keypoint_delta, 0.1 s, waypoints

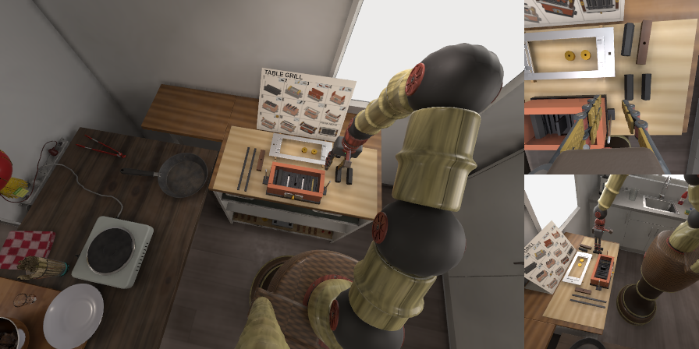R 308 911 451, -5 100 1, 98 5 -19, 42. Base. Camera 1045, 0 91 41, 100 0 0

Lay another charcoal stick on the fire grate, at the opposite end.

R545548509510502498510498498 B500500500
